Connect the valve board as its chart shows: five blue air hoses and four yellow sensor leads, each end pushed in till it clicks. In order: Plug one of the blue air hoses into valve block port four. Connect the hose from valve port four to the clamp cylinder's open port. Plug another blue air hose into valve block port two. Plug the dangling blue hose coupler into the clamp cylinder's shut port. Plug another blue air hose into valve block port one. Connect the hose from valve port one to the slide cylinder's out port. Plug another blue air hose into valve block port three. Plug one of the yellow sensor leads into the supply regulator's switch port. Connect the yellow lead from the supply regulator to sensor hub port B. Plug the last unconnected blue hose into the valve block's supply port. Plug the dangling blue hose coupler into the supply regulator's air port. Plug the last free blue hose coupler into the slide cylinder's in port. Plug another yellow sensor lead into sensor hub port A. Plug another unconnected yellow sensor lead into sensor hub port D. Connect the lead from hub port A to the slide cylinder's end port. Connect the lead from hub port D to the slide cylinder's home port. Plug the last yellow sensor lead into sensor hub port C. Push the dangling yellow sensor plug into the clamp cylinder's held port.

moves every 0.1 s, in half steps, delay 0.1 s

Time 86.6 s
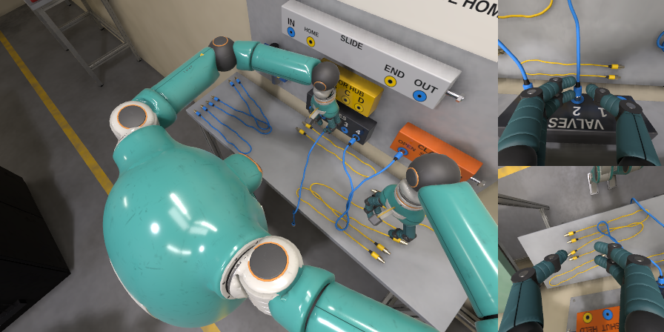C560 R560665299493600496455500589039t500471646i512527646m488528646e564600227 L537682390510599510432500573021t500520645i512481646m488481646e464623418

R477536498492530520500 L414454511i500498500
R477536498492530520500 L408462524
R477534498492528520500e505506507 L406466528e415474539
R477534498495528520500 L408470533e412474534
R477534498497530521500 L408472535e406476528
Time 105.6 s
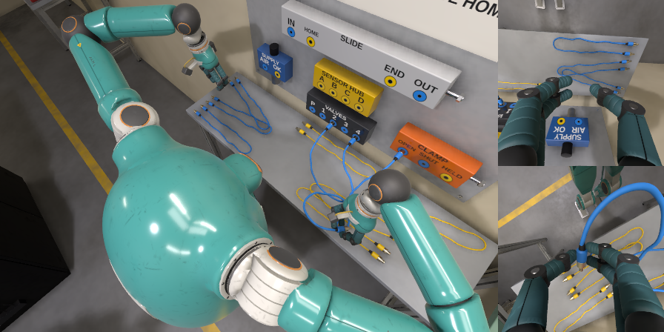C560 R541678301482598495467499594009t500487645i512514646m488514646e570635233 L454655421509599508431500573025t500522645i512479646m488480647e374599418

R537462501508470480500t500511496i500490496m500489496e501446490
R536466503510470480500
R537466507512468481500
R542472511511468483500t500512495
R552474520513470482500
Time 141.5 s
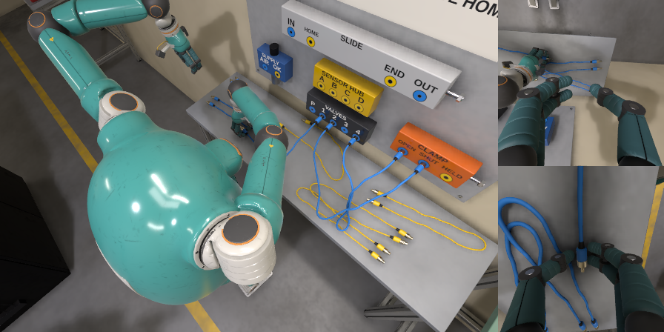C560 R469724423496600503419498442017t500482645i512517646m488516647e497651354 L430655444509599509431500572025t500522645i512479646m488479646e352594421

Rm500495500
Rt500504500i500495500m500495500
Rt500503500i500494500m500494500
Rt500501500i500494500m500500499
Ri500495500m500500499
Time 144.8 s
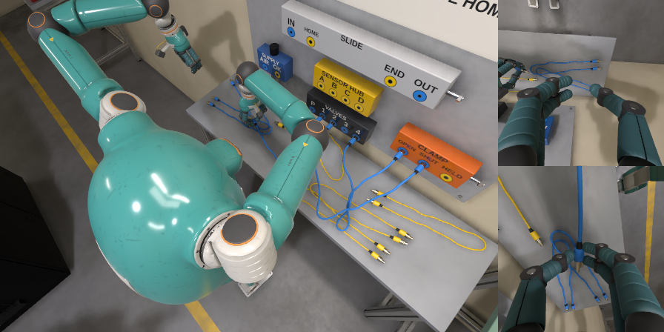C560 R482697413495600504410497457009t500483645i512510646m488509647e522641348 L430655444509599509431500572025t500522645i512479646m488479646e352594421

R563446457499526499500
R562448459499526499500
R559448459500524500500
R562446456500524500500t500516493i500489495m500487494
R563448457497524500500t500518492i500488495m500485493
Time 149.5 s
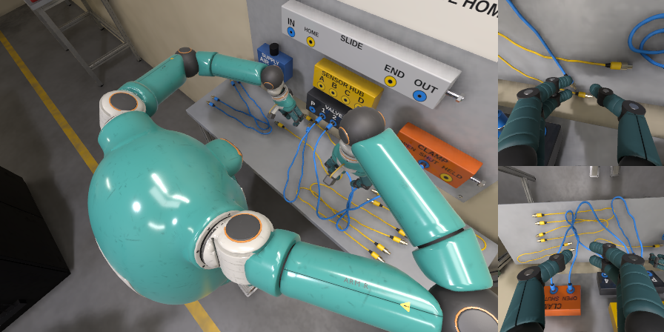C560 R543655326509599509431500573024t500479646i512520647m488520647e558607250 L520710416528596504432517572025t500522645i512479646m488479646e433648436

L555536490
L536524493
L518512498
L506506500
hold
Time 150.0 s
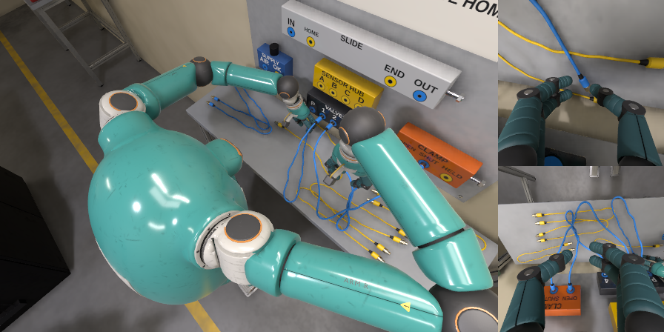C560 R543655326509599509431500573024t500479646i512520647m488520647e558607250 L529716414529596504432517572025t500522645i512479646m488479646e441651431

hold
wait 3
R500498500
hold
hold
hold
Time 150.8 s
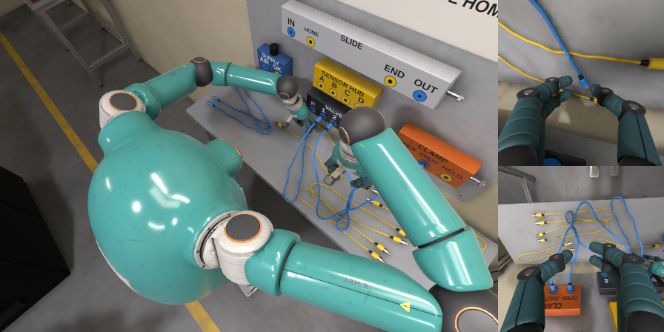C560 R543655326509599509431500573024t500479646i512520647m488520647e558607250 L529716414529596504432517572025t500522645i512479646m488479646e440651431

L506514505499496499500t500501500i500499500m500499500
L509528511499490499500
L510534509499488499500
L510530507500490497500m500499500e508510491
L509528502
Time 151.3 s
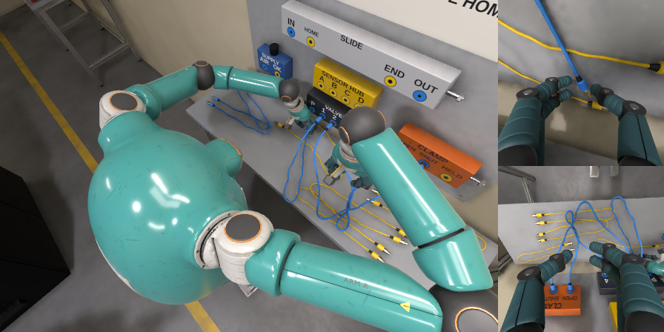C560 R543655326509599509431500573024t500479646i512520647m488520647e558607250 L531722416530595505428519566027t500523645i512479646m488479647e442654429

L503522503500498500500
L500514500
Lt500497501i500504500m500504500
Lt500497501i500505500m500505500
Lt500497501m500505500
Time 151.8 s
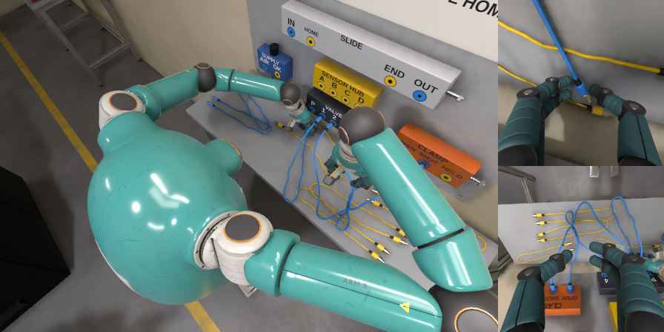C560 R543655326509599509431500573024t500479646i512520647m488520647e558607250 L532725416529595506427518566022t500519645i512481647m488480647e442655428

Lt500496501i500505500m500505500
Lt500496501i500505500m500505500
Lt500499501i500501500m500505500
Lt500502500i500499500m500505500
Lm500505500
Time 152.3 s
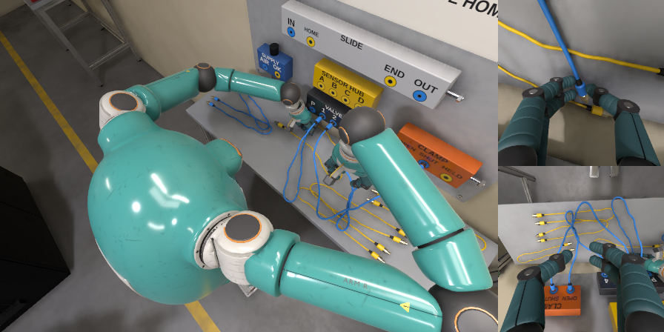C560 R543655326509599509431500573024t500479646i512520647m488520647e558607250 L532725416529595506427518566013t500515645i512484647m488487647e443655428

Lm500505500
Lm500502500
Lt500496499i500505498m500503498
Lm500503498
L499504499
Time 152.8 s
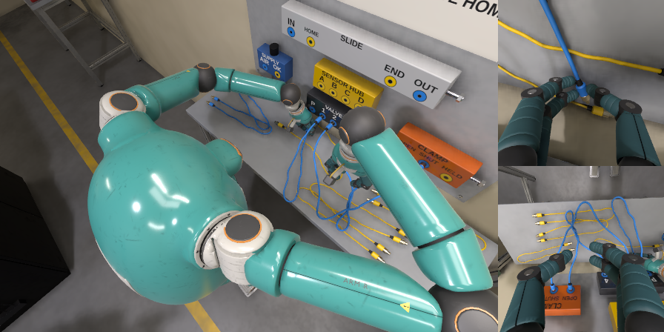C560 R543655326509599509431500573024t500479646i512520647m488520647e558607250 L532725416530595506427519566010t500515644i512485646m488490646e443655428

L500498497t500496499i500504499m500503499
L497490497t500495499i500505499m500504499
L481482497t500494498m500505498
L462480495500498500500
R500500500 L447484490500488500500t500498499i500503499
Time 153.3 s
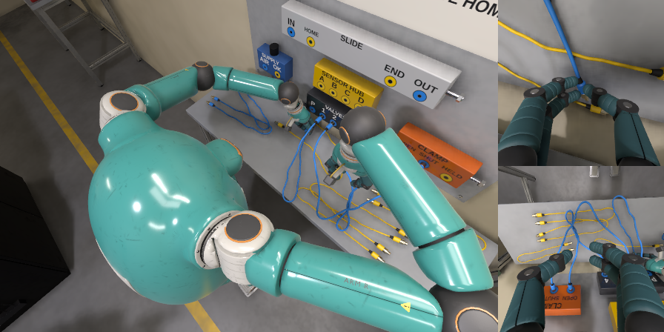C560 R543655326509599509431500573024t500479646i512520647m488520647e558607250 L529722416530595506427519566002t500511643i512489645m488494645e441654429

L441486487500478500500t500498500m500502500
L443488483500470500500t500501503i500502502m500500502
L444494481499466501500i500501502m500500502
L445498477499464501500t500500502i500502501m500501501
L445500477500464500500t500496501i500505500m500501501
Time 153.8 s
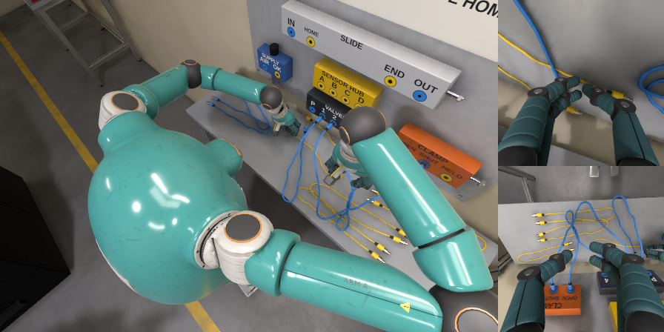C560 R543655326509599509431500573024t500479646i512520647m488520647e558607250 L512719411527595514412519543000t500510645i512491647m488495646e429656435

L464500483500476500500t500495500i500505500
Lt500499500i500501500m500501500
Lt500493497i500506498m500506498
L500500500500500500500t500488494i500509496m500510495
L509496505497506500500t500491496i500506497m500506497
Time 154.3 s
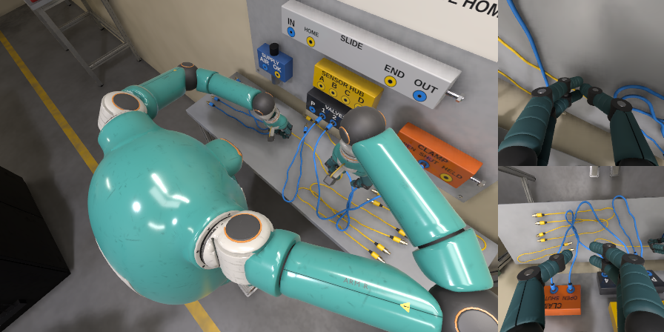C560 R543655326509599509431500573024t500479646i512520647m488520647e558607250 L507719409525595517408519533000t500506645i512496646m488497646e427657435

L525492512493514502500t500503499i500496499m500496499
L539490517490522505500t500513501i500487501m500486501
L547492516489528506500t500515501i500485501m500484501
L550496516489528506500
L554498512489528506500
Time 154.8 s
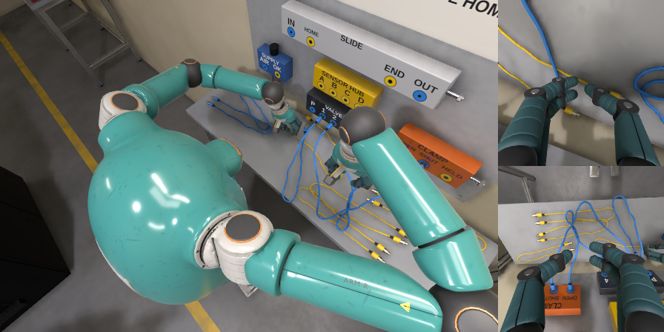C560 R543655326509599509431500573024t500479646i512520647m488520647e558607250 L517717413523597504415518549017t500518645i512484646m488484647e433654434

L549502509490526505500
L538504505492522503500t500501500
L526504502494514503500
L511502499
L504500501500502500500
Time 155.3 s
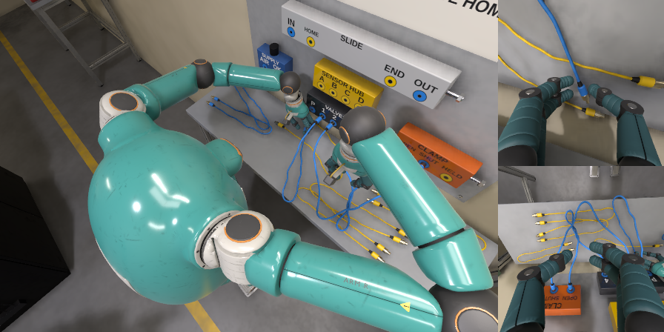C560 R543655326509599509431500573024t500479646i512520647m488520647e558607250 L526718413519598493423519561021t500520645i512481646m488481647e442652430

hold
hold
L500502497
L503510494501496501500
L505518491503492503500
L507522493
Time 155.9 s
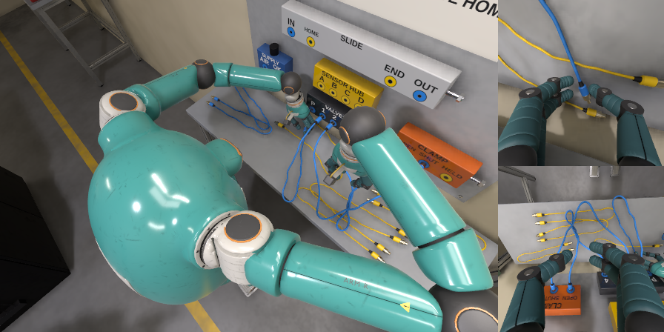C560 R543655326509599509431500573024t500479646i512520647m488520647e558607250 L527719413519598494422518560022t500520645i512481646m488481647e443653429

L507524495
L506524497
L503522500
L501518501
L501512499
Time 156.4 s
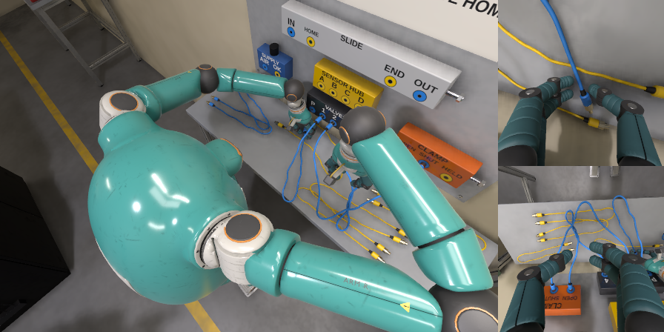C560 R543655326509599509431500573024t500479646i512520647m488520647e558607250 L528725412518598495421518559021t500519645i512481646m488481647e444656427

hold
L500512497499500501500t500497501i500505500m500506500
hold
L500510497m500506500
Lt500498501i500505500m500506499
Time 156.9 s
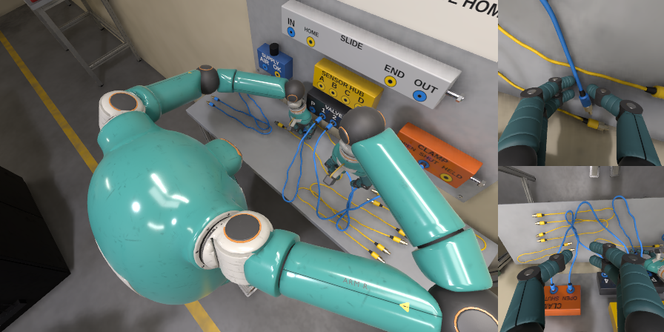C560 R543655326509599509431500573024t500479646i512520647m488520647e558607250 L528725412518598496421517559013t500515644i512485647m488485647e445656426

Lt500498501i500505500m500506500
Lt500498501i500505500m500505500
Lt500503501i500506500m500505500
Li500506499m500506499
Li500507499m500506500
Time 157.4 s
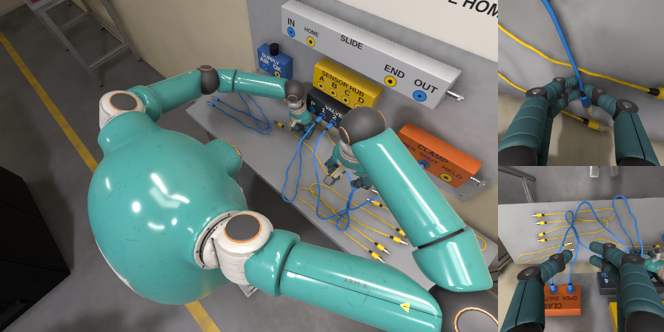C560 R543655326509599509431500573024t500479646i512520647m488520647e558607250 L528725412518598495421517559005t500512644i512488647m488492647e445656426

Li500507499m500505500
Lm500499500
Li500507499m500499499
Li500507499
Lt500499500i500505498m500505499
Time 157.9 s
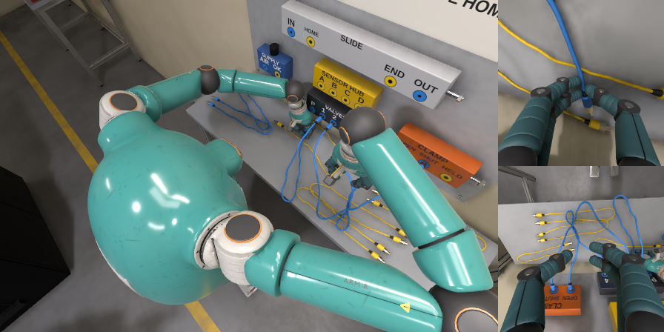C560 R543655326509599509431500573024t500479646i512520647m488520647e558607250 L529725411518598495421517559003t500514644i512493648m488495647e445656426

Lt500497499i500506497m500507498
Lt500496499
L496506502t500495499i500506497m500506498
L496502502t500495498i500506497m500507497
L497496500t500494498i500507497
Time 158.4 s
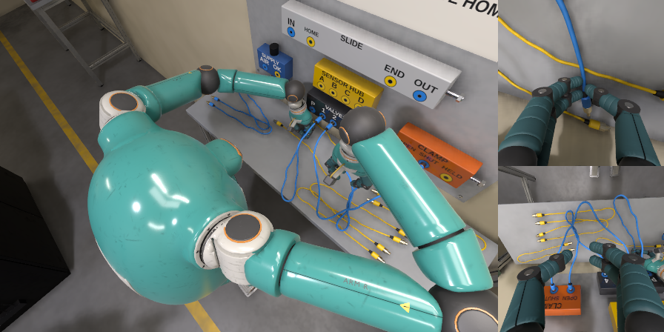C560 R543655326509599509431500573024t500479646i512520647m488520647e558607250 L529725411518598495421517559001t500514644i512495647m488496647e445656426

L499490501t500493497i500508496m500508496
L490488499t500494498i500507497m500507497
L471490493t500497499i500504498m500505498
L456494489500496500500
L447496487500488500500
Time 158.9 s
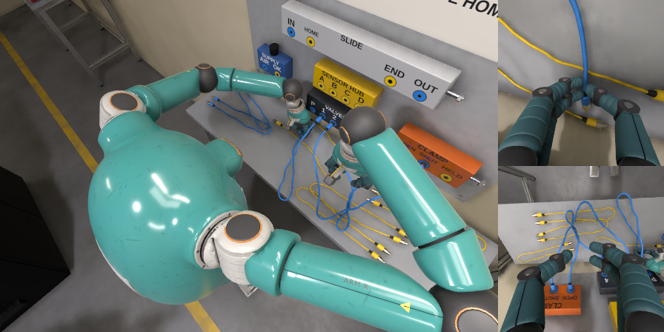C560 R543655326509599509431500573024t500479646i512520647m488520647e558607250 L526723411518598495421517559000t500514645i512496646m488498646e442655428

L446496486500480500500
L445498483499472501500e458502519
L450500481497468500500
L451502480500466500500
L451502480500466500500
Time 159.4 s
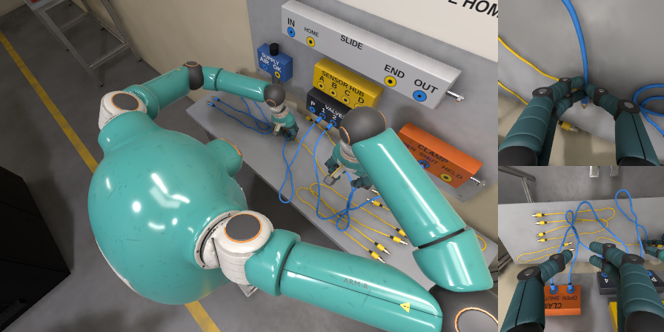C560 R543655326509599509431500573024t500479646i512520647m488520647e558607250 L510722407519598500410518539000t500515645i512496646m488499646e429657434

L451502477499466501500
L451502480499464501500
L450502484500466500500
L446504488500466500500
L446504494499466501500
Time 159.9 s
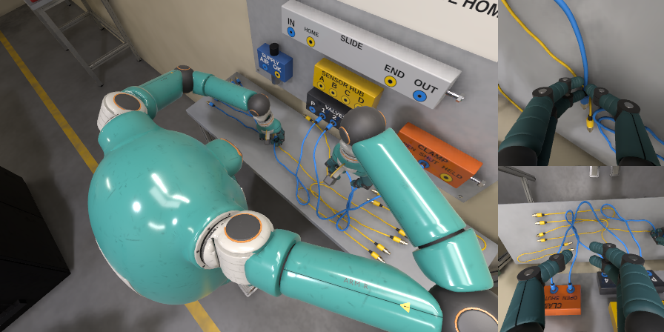C560 R543655326509599509431500573024t500479646i512520647m488520647e558607250 L496722402518598506402518508000t500515645i512496646m488499646e419661435

L449504502499466501500
L450504511500466500500
L447504514500466500500
L447506517500466500500t500498499
L454506518499472501500t500497499i500502499m500502499
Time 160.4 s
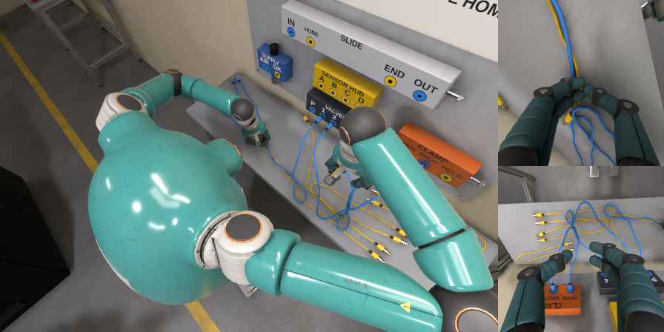C560 R543655326509599509431500573024t500479646i512520647m488520647e558607250 L483723404516598511404518479000t500512644i512499645m488501645e410664436

L463508517499482501500t500501502i500500502m500499502
L474508514500490500500t500507502i500483502m500482502
L489508506t500510502i500480502m500480501e487494502
L497498500m500482500
L499482499t500506500
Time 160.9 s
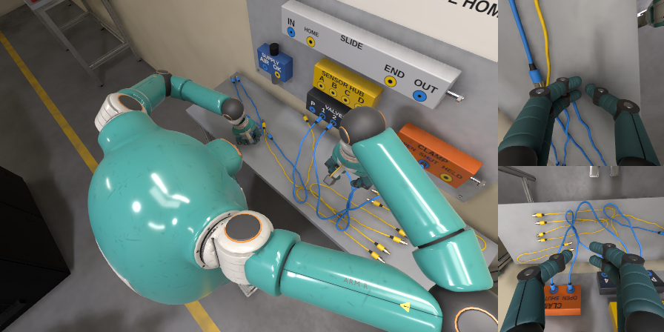C560 R543655326509599509431500573024t500479646i512520647m488520647e558606250 L475724408514598513408518464014t500517645i512485647m488487647e401663436

L500468500t500503500
L501458501
L500466500
hold
L500496500
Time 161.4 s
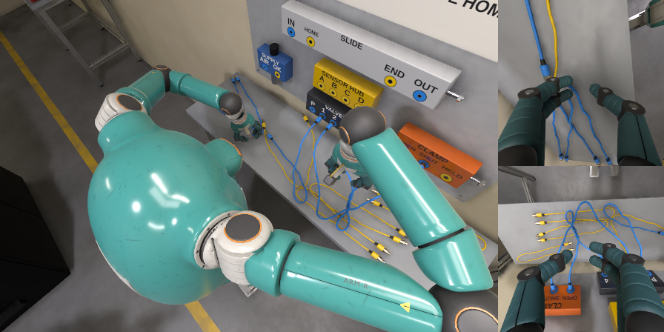C560 R543655326509599509431500573024t500479646i512520647m488520647e558606250 L475716408514598513408518465025t500522645i512480647m488480647e402659438

L500500500
hold
L499490501500502500500
L494470503500506503500
R495504509500498500500 L489452509500516503500
R483512525500496500500 L484444515500526503500
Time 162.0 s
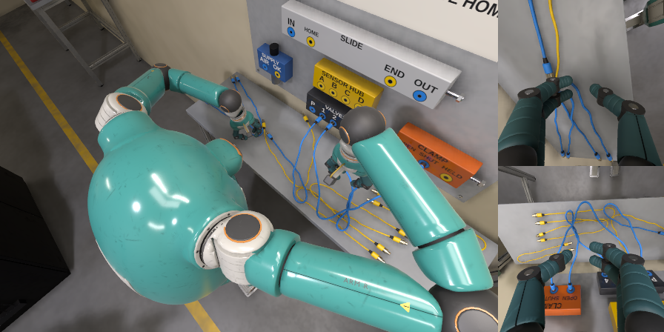C560 R543655326509599509431500573024t500479646i512520647m488520647e558607251 L474712408513598512407517468025t500522645i512480647m488480647e401655440

R468522547500490500500 L477442519500530506500
R455530564499478501500 L473442521500534506500
R450536573499470501500 L471444523500534506500
R446538578500466503500 L470446527500534506500
R444538579500464503500 L469446526502534507500
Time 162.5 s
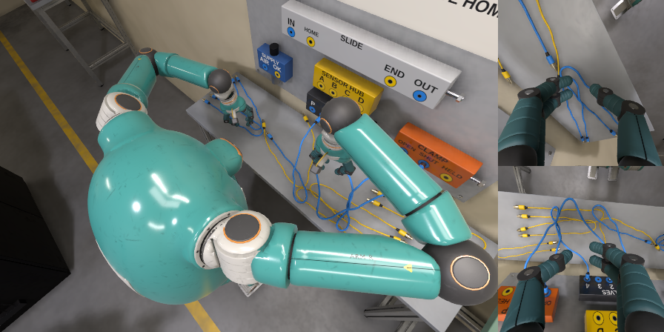C560 R533662342506599509419500559024t500479646i512520647m488520647e565616274 L467696414512599509401513497025t500522645i512480647m488480647e393641444

R446538580500462503500 L467448527502532507500
R446538580499462501500 L467448527503534506500
R444538579500464500500 L466448526502534504500
R446538578501464501500 L466450526502534504500
R446540578500462503500 L466450528503534506500
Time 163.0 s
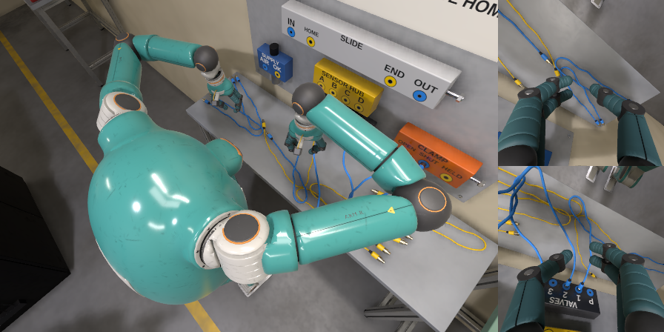C560 R518673364502600509404499528024t500479646i512520647m488520647e562626302 L458682421511599507405508529025t500522645i512480647m488480647e381626443

R447540579499462501500 L466448528503534506500
R447542579499464501500e459518584 L466448528504534504500
R450544579500464500500 L467450527504534504500
R453548579500464500500 L466450526504534504500
R457554577499464501500 L464448527504532504500
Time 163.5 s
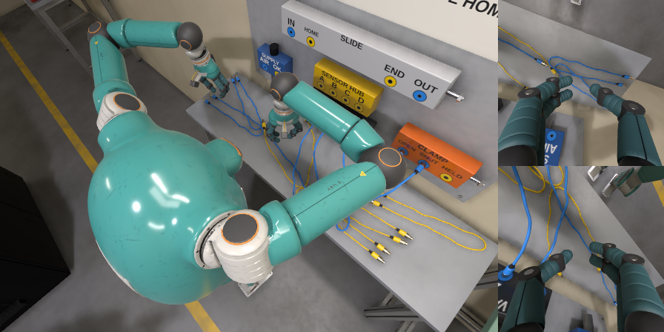C560 R506683383498600507400498497024t500479646i512520647m488520647e553631321 L450670428509599508417504555025t500522645i512480647m488480647e372616440

R462558574499464501500 L464448527504530504500
R469566572500464500500 L469452526503522503500
R475572569500464500500 L475462521501512501500
R479574562500468500500 L485476513
R483574552500476500500 L492490506
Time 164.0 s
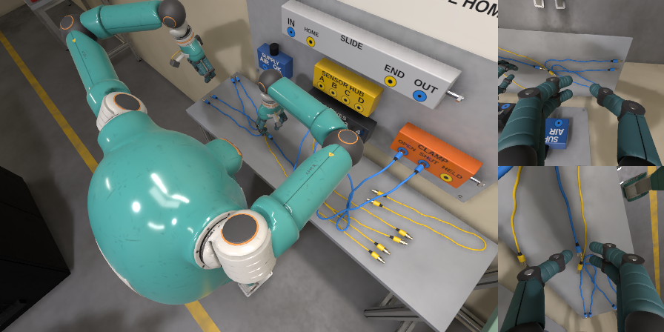C560 R496702405495600503408497460024t500479646i512520647m488520647e534641340 L441656435509599509432500573025t500522645i512480647m488480647e361604432

R488566537501484501500
R493552523
R498530511
R499514504501500499500
R501506501
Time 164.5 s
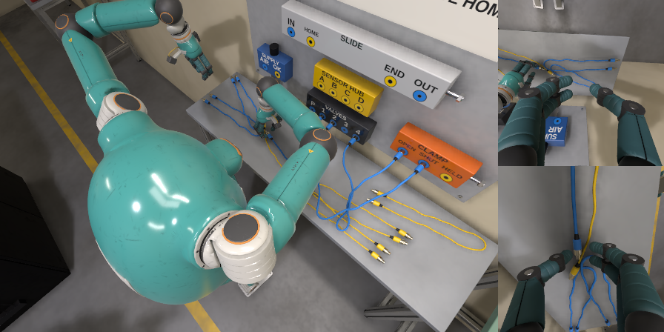C560 R493715413494600503413496451024t500479646i512520647m488520647e527646344 L440655436509599508432500573025t500522645i512480647m488480647e361603431

R500502500
hold
hold
hold
R503512503
R506526505
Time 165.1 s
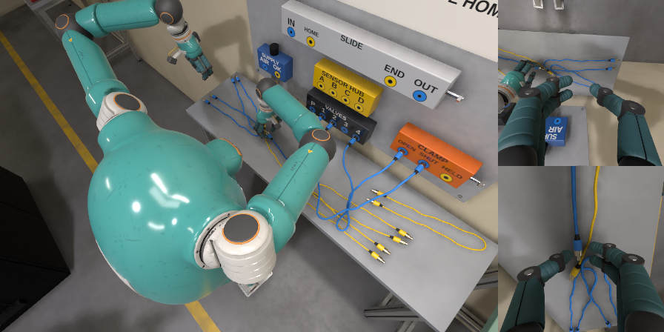C560 R493716413495600503413497451024t500479646i512520647m488520647e526647344 L440655436509599509432500573025t500522645i512480647m488480647e361603431

R504532504500502500500
R503530503
R509520505
R515510508
R516502509
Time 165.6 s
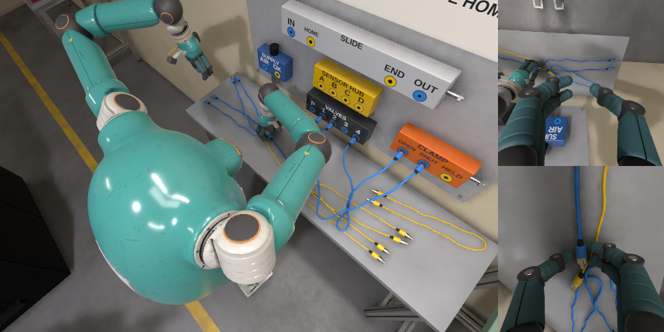C560 R496723415495600503412497452024t500479646i512520647m488520647e524650344 L440655436509599508432500573025t500522645i512480647m488480647e361603431

R516502509
R510504507
R503506503
R500508500
R500510500
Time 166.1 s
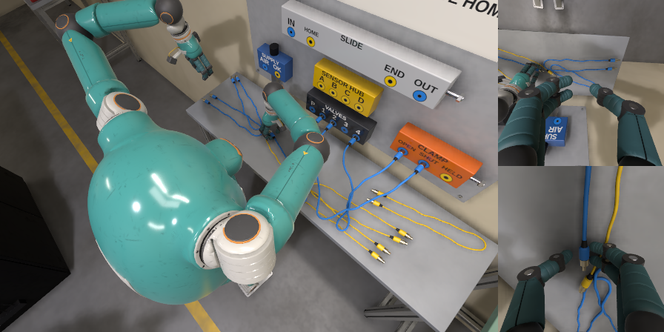C560 R498724416495600503412497452024t500479645i512521647m488520647e523650345 L440655436509599509432500573025t500522645i512480647m488480647e361603431

R500512500
R499514499
Rt500503501i500495500m500495500 L501500501
hold
Rm500495500
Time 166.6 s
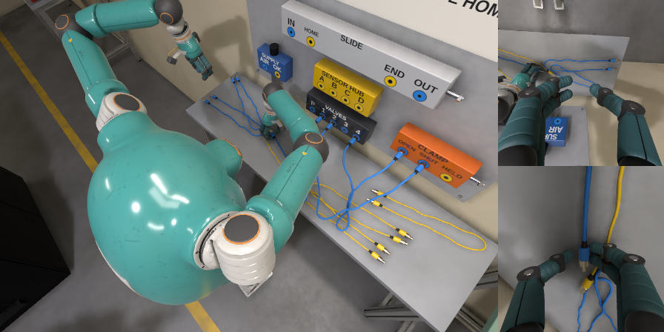C560 R498724416496600504412498452021t500480645i512520646m488518647e522650345 L440655435509599508432500573025t500522645i512480647m488480647e361604432

Rt500504500i500495500m500495500
Rt500504500i500495500m500495500
Rm500495500
Rt500504500i500495500m500495500
Rt500499500i500500501m500499500
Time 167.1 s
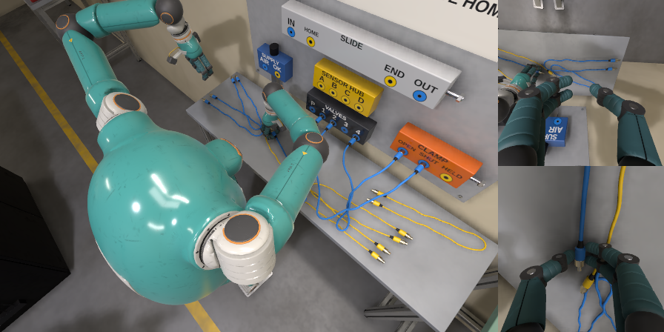C560 R499724417496600504412498452013t500482645i512514647m488512647e523650345 L440655435509599508432500573025t500522645i512480647m488480647e361604432

Rt500507497i500495498m500495497
Rt500514494i500491496m500490495
Rt500520492i500487495m500486494
Ri500488495
R500510497499500501500t500517493
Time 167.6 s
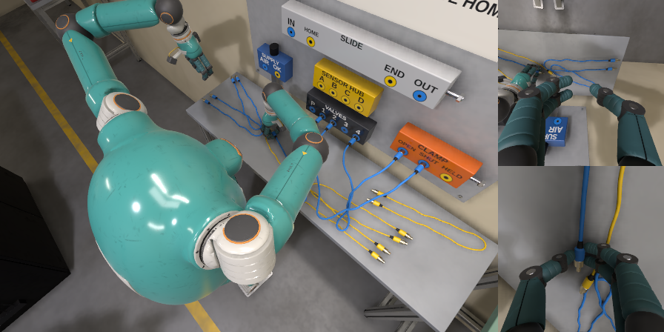C560 R498724417496600504412498452010t500484644i512512646m488510646e522650345 L440655435509599508432500573025t500522645i512480647m488480647e361604432

R500506497
R500500497m500487494
R500492497
R499480499
R500470500t500512496i500492497m500491496
R500470500t500511496
